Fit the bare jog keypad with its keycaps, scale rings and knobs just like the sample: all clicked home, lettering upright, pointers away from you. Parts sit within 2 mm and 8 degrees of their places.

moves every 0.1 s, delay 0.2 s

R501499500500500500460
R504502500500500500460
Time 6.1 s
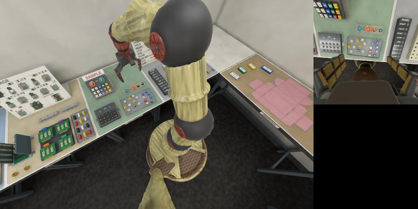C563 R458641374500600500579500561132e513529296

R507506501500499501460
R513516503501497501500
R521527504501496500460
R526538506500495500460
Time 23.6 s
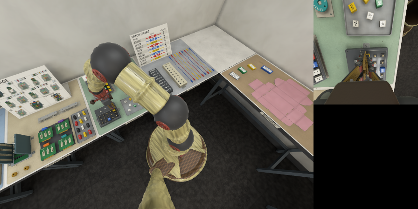C563 R415701345501600499550499414000e476552308

R538497539501503500500
R538499540501503499500
R539501539500503499500
R538503538500503499500
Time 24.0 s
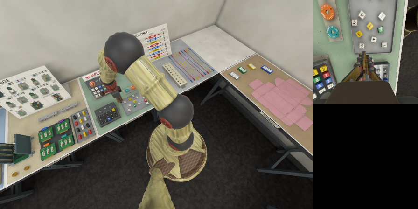C563 R430699360500600499546499411000e483551315

R533508533501502499500
R527513526501502500500
R516514515
R507512506501501499500
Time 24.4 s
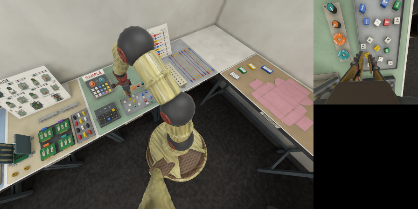C563 R445702375500600499543499410025e488554324

R501506500
hold
R501498499
hold
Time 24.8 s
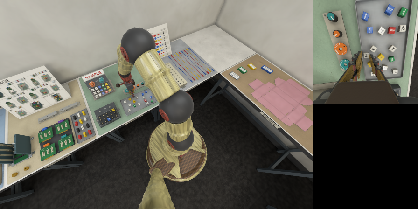C563 R447707378501600499541499409026e488556326

hold
hold
R501504499
R501509499500499501500
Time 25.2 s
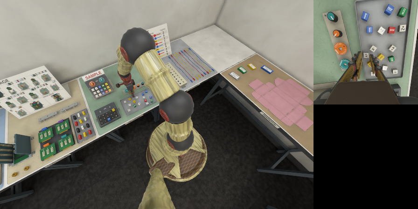C563 R447707378501600499541499409026e488556326

R502510499
R502506500500500500489
R501502500
R501501499
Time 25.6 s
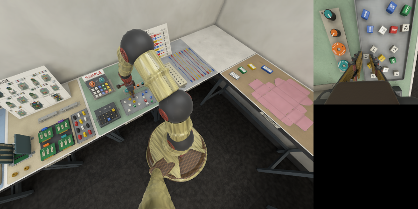C563 R448711378501600499542499409026e487558327

hold
hold
hold
hold
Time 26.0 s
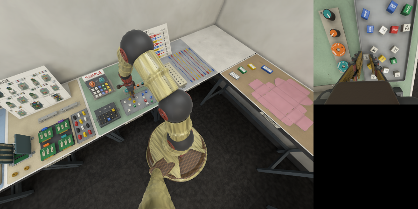C563 R447711378501600500542500409021e486558328

hold
R502499499500500500494
R502494498
R501487498500498500500
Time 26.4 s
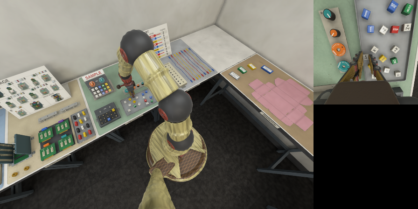C563 R447711378501600500542500409019e486558327

R498479497500488500500
R495476493500478500500
R489477487500470500500
R483481481499465500500
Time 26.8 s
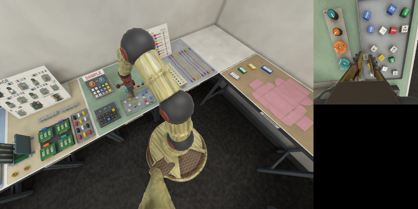C563 R447705377501600500553500415019e488554323

R478487477499463500500
R477492476499464500500
R477495475499464500500
R477496475500463500500
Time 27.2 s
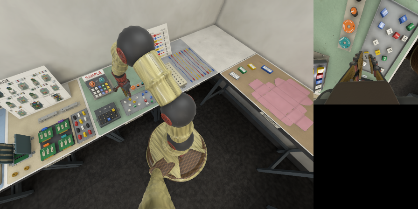C563 R438698368501600500588499453019e485551317

R477497475500463501500
R477498475499463501500
R477499476499464500500
R477499476499464500500
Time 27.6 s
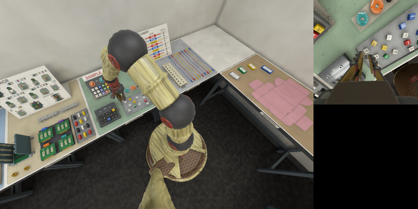C563 R428697358501600500600499507019e481550311

R477498475499463501500
R477498475499463501500
R477499475500463501500
R477499475500464501500
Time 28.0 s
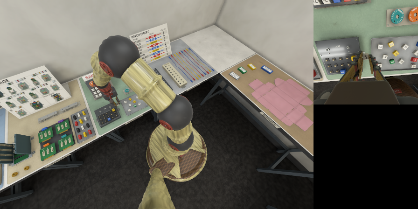C563 R417697347501600500581499559019e476551307

R477498475499464500500
R477498475499463500500
R477499475499463501500
R477498476499463501500
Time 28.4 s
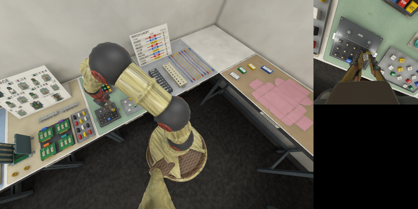C563 R407697336501600500538500593019e470553302

R478499475500463501500
R478500475500464501500
R479501478500468500500
R483502482499472500500
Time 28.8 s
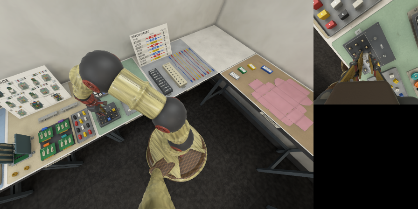C563 R396698326501600500483500598019e465555297

R490505489499481501500
R497505495500491501500
R501503498500497501500
hold
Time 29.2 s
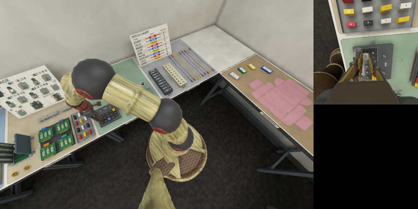C563 R390700319501600500450501586019e461558295

hold
R501498500
hold
R501501501
R501503501
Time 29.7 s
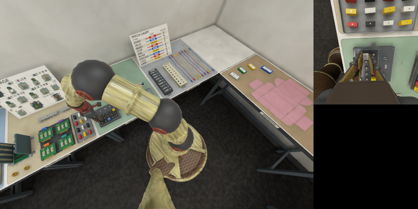C563 R389701319501600500448500586019e461558295

R502505500
R502506500500500500510
R502503500500500500505
R501500500
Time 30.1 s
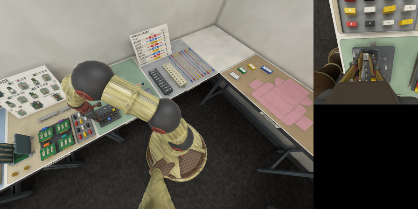C563 R390703319501600500448501586019e460560295

hold
hold
hold
hold
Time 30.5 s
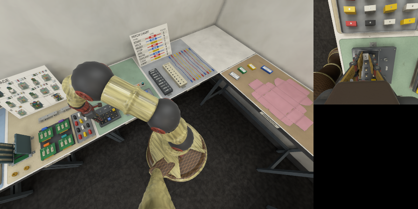C563 R389704319501600500448501586024e459560296

R501493499
R501489499500500500476
R501491500
R502496500
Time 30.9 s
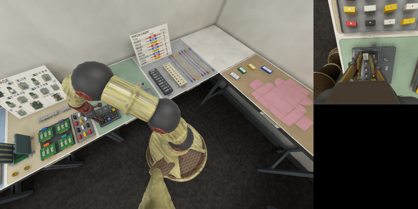C563 R389703319501600500448501586023e460559295

hold
hold
hold
R501499500
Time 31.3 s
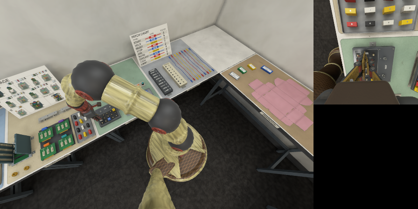C563 R389702319501600500448501586000e460559295

R501504500
R502510500
R502515500
R501515500
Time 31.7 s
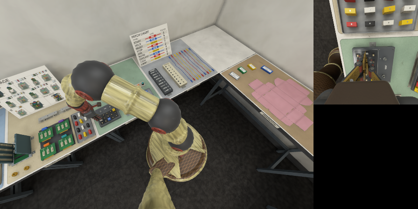C563 R389703319501600500448501586000e459560296

R501516500
hold
hold
R502502500
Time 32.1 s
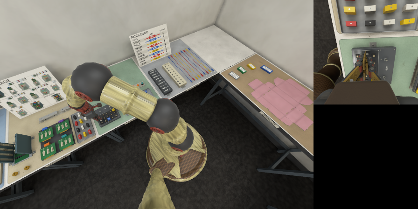C563 R387705320501600500448501586000e455562297

R505489502500499501520
R517484511500495501500
R532483519500491501500
R542488526500489500500
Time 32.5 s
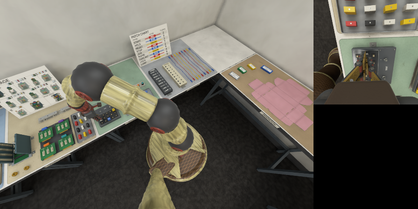C563 R390702320501600499447501585000e463558296

R545493530500487500500
R545498532500486500500
R544499533501486499500
R545499533501486499500
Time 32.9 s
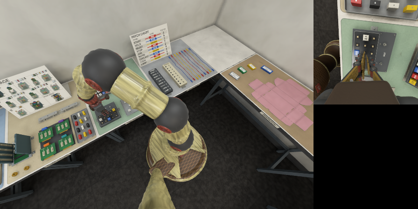C563 R407699332500600499433501574012e472552302

R546499532501486499500
R546499532501487500500
R546499532501487500500
R546500532500486499500
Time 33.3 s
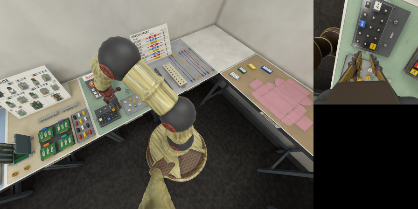C563 R426699346500600499419500558026e483549308

R544503532500486499500
R538509528501488499500
R531514522501490499500
R519514513501493499500
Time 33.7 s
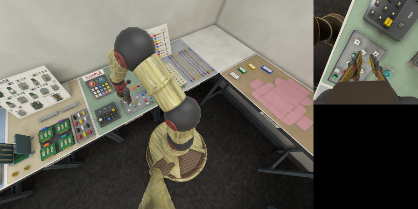C563 R445700360500600499409500541026e490549315

R508512505501496499500
R502506501
R500501499
hold
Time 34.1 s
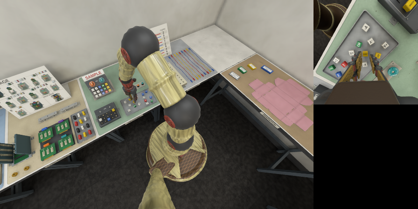C563 R452707364501600499405501532026e490551318

hold
hold
hold
R502499501
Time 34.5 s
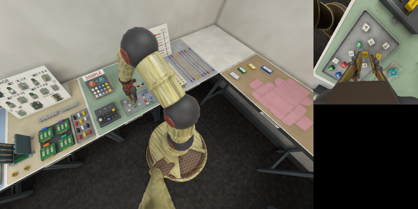C563 R451707364501600500405501533026e490551318

hold
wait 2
R502503499
R502508498
R502510499
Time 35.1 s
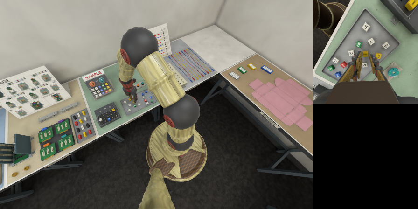C563 R452707364501600500405501533026e490552319

R501508500500499501489
R501504500
R501500499500500500500
hold
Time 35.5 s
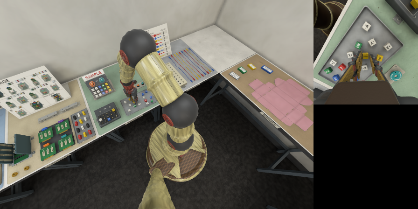C563 R452712364500600500405500532026e489554320

hold
R502499500
hold
hold
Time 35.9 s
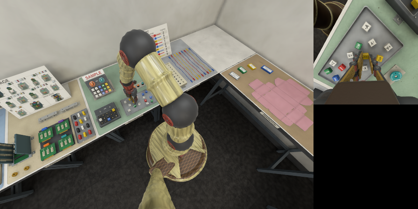C563 R452711364501600500405501532020e488554321

R501498500500500500494
R501492500
R501485499500502500500
R499479498500512500500
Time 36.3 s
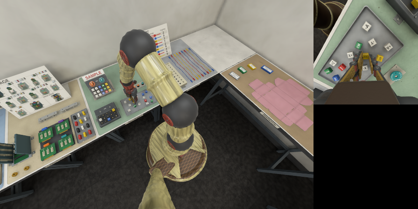C563 R452710364501600500405501532019e489553320

R495477495500524500500
R489479490500533500500
R483482485500537500500
R479486482500538500500
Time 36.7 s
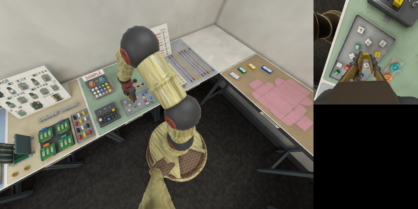C563 R449702362501600500420501560019e490549315

R478490480500539501500
R477494480499540501500
R477496480499540501500
R477498480500539501500
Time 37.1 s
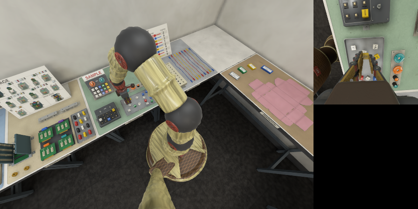C563 R439698354501600500467500594019e488547309

R477498479500539501500
R477499479499539500500
R477499480499539500500
R477500480500539501500
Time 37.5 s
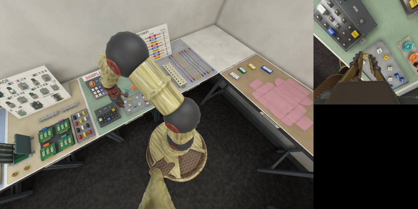C563 R428698345501600500525500597019e482548306

R477500480500539501500
R480501481500536501500
R484503485500530501500
R490505491500520501500
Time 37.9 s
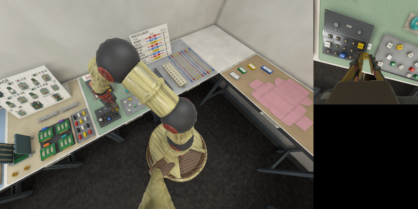C563 R418699336501600500574499568019e477550302

R496506496499510501500
R500503499499504501500
R502500500
hold
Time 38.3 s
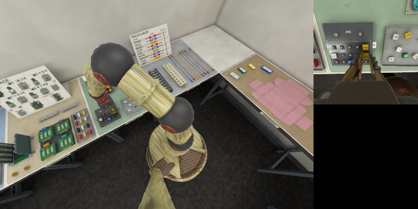C563 R415701334500600499585500552019e475551302

hold
R501498499
Re492501502
hold
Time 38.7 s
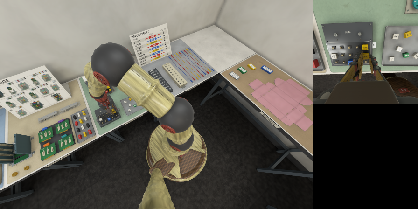C563 R415701334500600499586500552019e475551302

hold
R501501500500501500500
R502505500
R502507500
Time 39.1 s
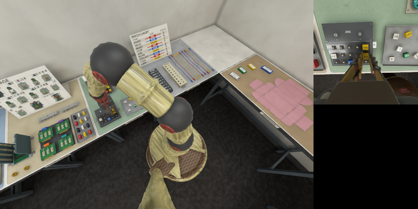C563 R415702334500600499586500551019e474551302

R501507500500500500510
R501503500501500500505
hold
R501502500
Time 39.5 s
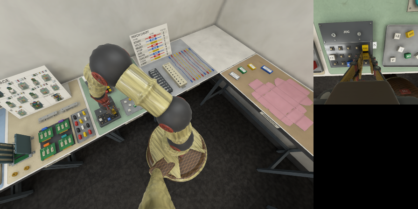C563 R415704334501600500586499551019e472553303

hold
hold
R502496499
R501491500
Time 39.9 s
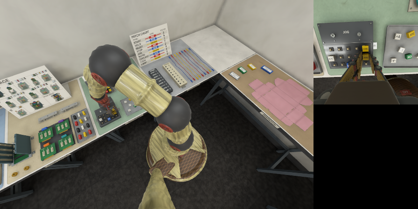C563 R415705334501600500586499551024e472553303

R500487502
R500490502
hold
hold
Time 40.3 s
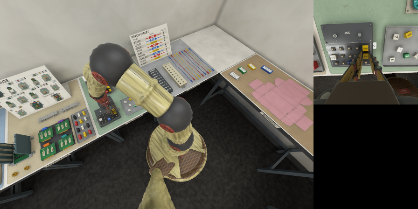C563 R415702335501600500586499551024e473551302

R502498500500500500476
hold
R502498499
hold
hold
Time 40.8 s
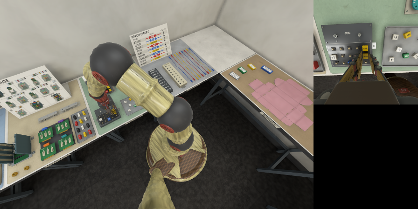C563 R415702334501600500586499551022e474551302

hold
hold
hold
R501499500
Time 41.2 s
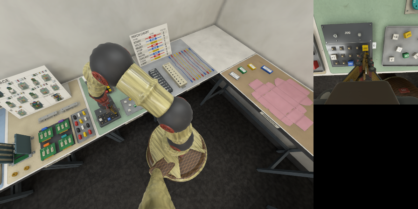C563 R415702334501600500586499551000e474551302

R501505500
R501511500
R502515500
R501515500
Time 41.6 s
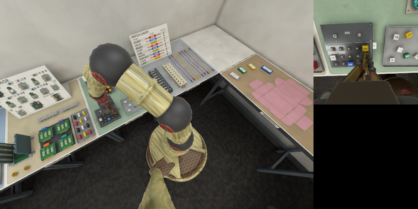C563 R415704335501600500586499551000e472553303

R501516500
hold
hold
R502502501
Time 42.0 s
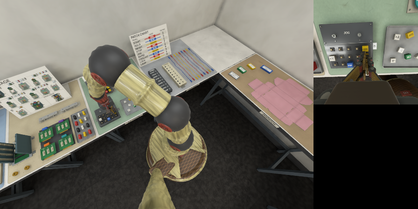C563 R412704336500600500586500551000e469554305

R505489504499498500520
R514484516500494500500
R526483528500491500500
R535489537500488500500
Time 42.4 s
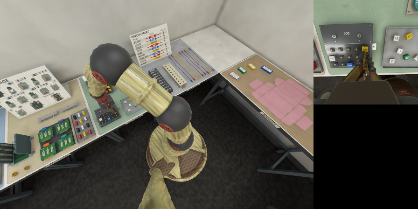C563 R417701338501600500584499555000e476551304

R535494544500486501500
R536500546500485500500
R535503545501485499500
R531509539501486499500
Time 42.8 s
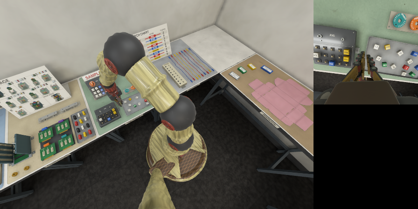C563 R431699356500600499571501570013e482550312

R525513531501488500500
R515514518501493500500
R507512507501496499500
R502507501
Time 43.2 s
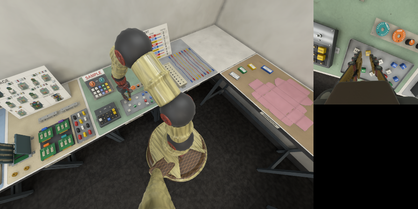C563 R441705368500600499558501581026e485554320

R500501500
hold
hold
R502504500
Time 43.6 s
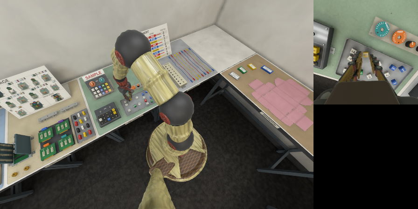C563 R441707369501600500557500582026e485555321

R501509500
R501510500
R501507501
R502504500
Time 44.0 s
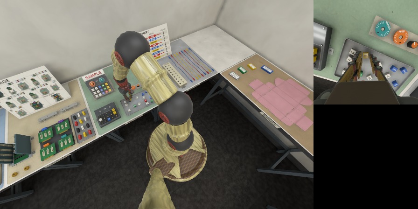C563 R441710369501600499557500582026e483557323

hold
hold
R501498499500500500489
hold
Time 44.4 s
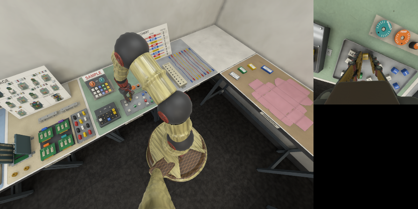C563 R441712369501600500557500582026e483558323

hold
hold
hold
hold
